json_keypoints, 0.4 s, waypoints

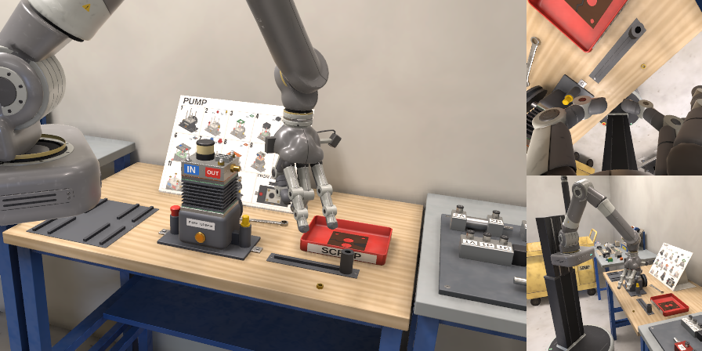R 557 18 933, -1 1 -100, -7 -100 -1, 21, tips 0 -23 158, 30 124 157, 0 21 161, -30 124 157. Base. Camera 46 -879 1354, 42 85 -33, 90 -43 4
{"arm": {"points": [558.5, 17.3, 1053.1, 558.8, 38.8, 933.3, 555.7, -2.1, 933.0], "thumb": [0.0, -23.1, 157.5], "index": [30.3, 124.0, 157.1], "middle": [0.0, 21.2, 160.6], "ring": [-30.3, 124.4, 157.1]}, "base": [0.0, 0.0, 0.000]}

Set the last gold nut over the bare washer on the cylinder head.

{"arm": {"points": [585.3, -69.7, 949.2, 590.5, -49.8, 829.2, 578.3, -89.3, 829.2], "thumb": [0.0, -23.0, 157.6], "index": [30.3, 123.8, 157.5], "middle": [0.0, 21.3, 160.5], "ring": [-30.3, 123.7, 157.6]}}
